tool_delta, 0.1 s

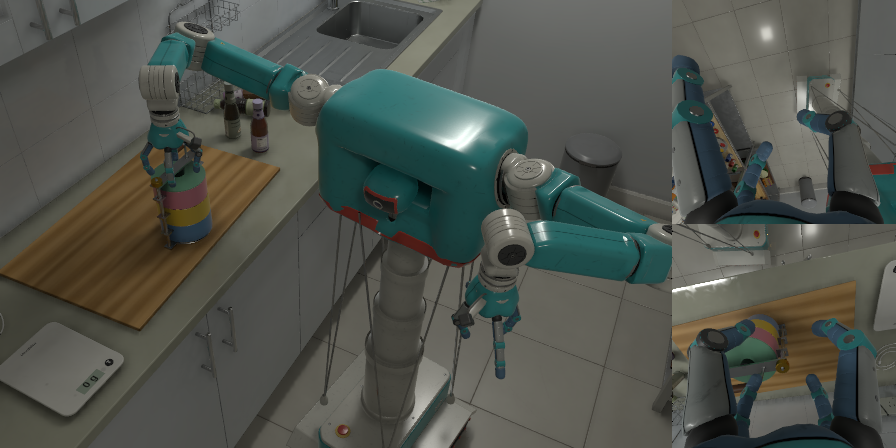R -340 871 1179, -1 100 0, -99 -1 -13, 83, tips 0 -48 124, 47 0 123, 0 47 124, -47 0 124. L 269 867 726, 0 100 0, -100 0 -10, 43, tips 0 28 123, 96 0 109, 0 -28 123, -96 0 108. Base. Camera 1167, 1 66 75, 100 -2 0

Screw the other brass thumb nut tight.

R539465498500500500507t500497500i505500500m500505500r495500500 L500500500500500500501t500500500i500500501m500500500r500500500 B500500500
